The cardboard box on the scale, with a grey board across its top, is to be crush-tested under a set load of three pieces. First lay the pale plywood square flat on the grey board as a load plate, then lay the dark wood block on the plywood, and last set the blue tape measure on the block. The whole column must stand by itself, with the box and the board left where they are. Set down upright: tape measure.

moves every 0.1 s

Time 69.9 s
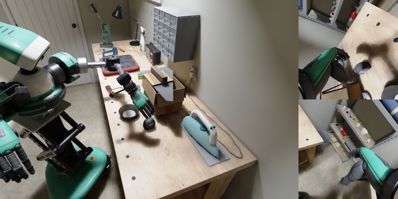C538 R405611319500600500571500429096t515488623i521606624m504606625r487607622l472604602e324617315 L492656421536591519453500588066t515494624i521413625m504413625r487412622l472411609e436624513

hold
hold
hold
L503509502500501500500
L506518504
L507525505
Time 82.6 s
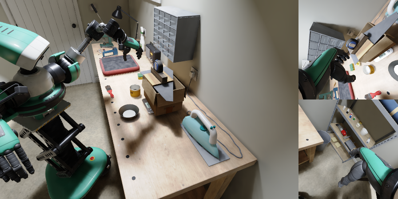C538 R405611319500600500571499429096t515488623i521606624m504606625r487607622l472604602e324616315 L474595468486591538408502461062t515492624i521415626m504415625r487414621l472412610e416569513

L497501499
L500500499500500501500
L500500500
hold
hold
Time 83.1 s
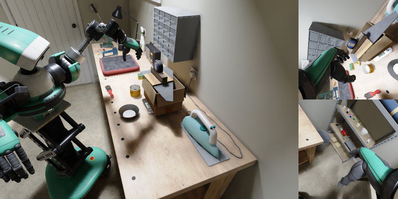C538 R405611319500600500571500429096t515488623i521606624m504606625r487607622l472604602e324617315 L474595468485591538408501461062t515492624i521415626m504415625r487414621l472412610e416569512

hold
hold
hold
hold
hold
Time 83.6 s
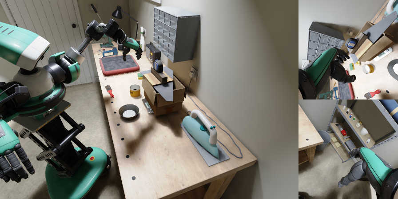C538 R405611319500600500571500429096t515488623i521606624m504606625r487607622l472604602e324617315 L474595468485591538408501461062t515492624i521415626m504415625r487414621l472412610e416569512

done
